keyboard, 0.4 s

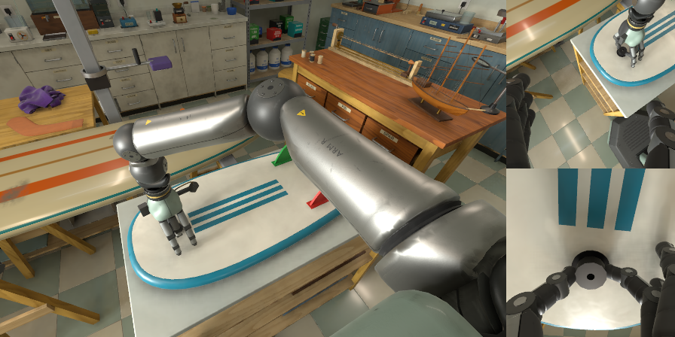R -226 598 390, 1 100 0, 61 0 -79, 28, tips 0 -24 144, 23 78 145, 0 22 145, -23 78 145. L -394 285 140, 6 78 62, 98 5 -17, 126, tips 0 76 145, 23 -74 147, 0 -74 147, -23 -74 147. Base. Head -27 43. Camera 654, 0 69 72, 100 0 0

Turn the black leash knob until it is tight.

R> e47 x15
